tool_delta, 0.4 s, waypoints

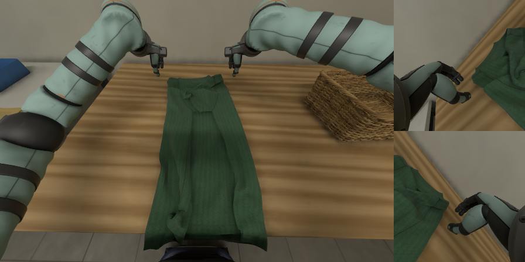R 133 240 475, 1 99 17, -8 -17 98, 31, tips 13 18 104, 18 61 105, 4 61 105. L -137 240 475, 0 98 17, -8 17 -98, 30, tips 13 -18 104, 18 -61 105, 4 -61 105. Base. Head 0 30. Camera 360, 0 79 62, 100 0 0

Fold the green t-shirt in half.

R499499499500500500501t500499500i500501500m500501500 L501501498500500500501t500501500i500500500m500500500 B550499500 E500501
